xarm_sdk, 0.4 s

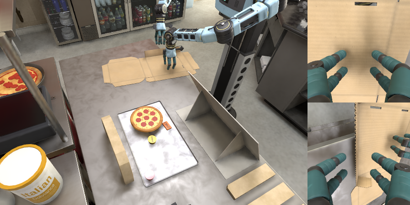R 442 -252 84, 20 42 -89, 15 88 45, 46, tips 18 -31 131, 19 31 131, -19 31 131, -19 -31 131. L 477 -48 30, 0 0 -100, 17 98 0, 46, tips 19 31 131, 19 -31 131, -19 -30 131, -19 31 131. Base. Camera 1046 867 811, -30 -61 -73, -90 44 0
right.set_servo_cartesian([441.8, -251.8, 83.7, 153.1, 6.6, 167.2])
right.set_gripper_position(348)
right.move_thumb(18.4, -30.6, 130.6)
right.move_index(18.6, 31.4, 131.2)
right.move_middle(-18.6, 30.9, 131.2)
right.move_ring(-18.6, -31.3, 131.4)
left.set_servo_cartesian([477.4, -48.3, 30.5, -179.9, 0.0, 170.0])
left.set_gripper_position(348)
left.move_thumb(18.6, 31.3, 131.2)
left.move_index(18.6, -30.6, 131.3)
left.move_middle(-18.6, -30.4, 130.7)
left.move_ring(-18.6, 31.0, 130.9)
base.move(0.0, 0.0, 0.0)

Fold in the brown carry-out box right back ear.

right.set_servo_cartesian([433.7, -255.4, 81.7, 152.0, 5.5, 167.4])
right.move_thumb(18.5, -30.3, 130.6)
right.move_index(18.6, 31.4, 131.4)
right.move_middle(-18.6, 31.1, 131.3)
right.move_ring(-18.6, -30.7, 131.0)
left.set_servo_cartesian([478.0, -48.2, 31.2, -179.9, -0.2, 170.0])
left.set_gripper_position(350)
left.move_thumb(18.6, 30.8, 131.3)
left.move_index(18.6, -30.3, 131.4)
left.move_middle(-18.6, -30.9, 130.8)
left.move_ring(-18.6, 31.7, 130.9)
base.move(-0.1, 0.0, 0.0)
